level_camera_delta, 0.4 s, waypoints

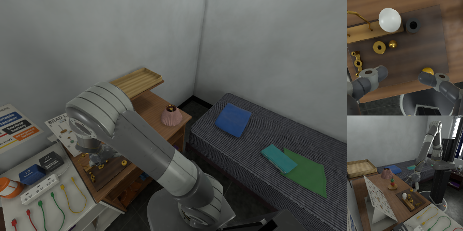R -407 776 355, -10 98 17, 85 0 53, 53, tips 0 -43 170, 30 120 161, 0 32 160, -30 125 157. Base. Camera 1649, 0 73 69, 100 0 0

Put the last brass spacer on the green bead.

R430537487497511499490t500503493i500504497m500499500r500500499 B500500500
